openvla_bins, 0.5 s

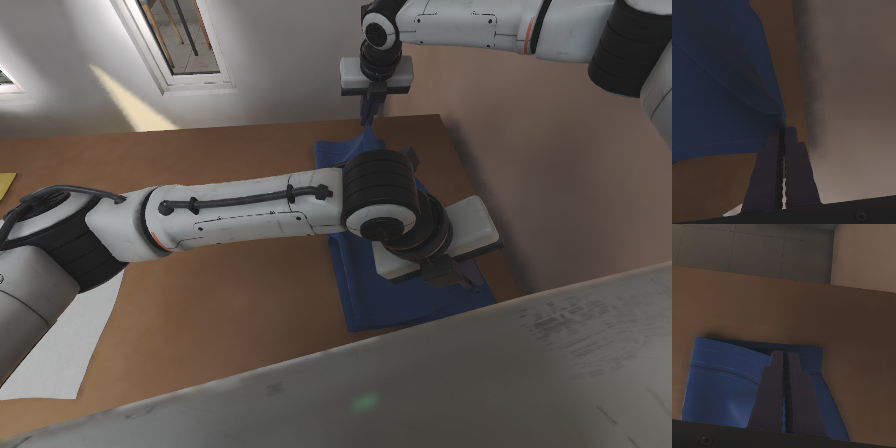R 71 -246 673, -2 20 98, 100 -5 3, 4. L 196 78 421, 62 39 68, 78 -40 -48, 4. Base. Head -14 57. Camera 678, 0 -54 -84

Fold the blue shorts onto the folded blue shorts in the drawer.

91 127 129 128 121 117 3 113 121 132 128 120 117 0 128 128 112 128 128
